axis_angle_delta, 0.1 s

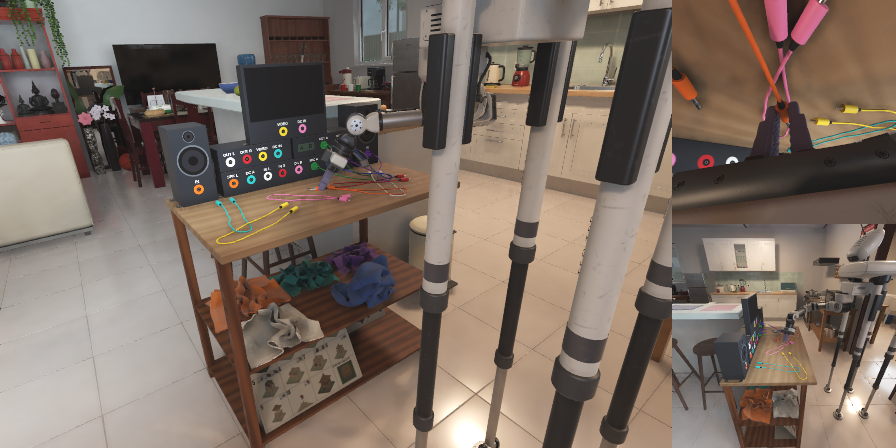R 692 50 846, 27 45 -85, -86 51 -1, 12. Base. Camera -313 671 1209, 77 -51 -39, -57 -82 -5

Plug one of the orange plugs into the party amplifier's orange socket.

position: 1.6 2.7 2.4; rotation: 0.00 0.00 -1.00 7.0; gripper: 0.0
base: 0.0 0.0 0.0
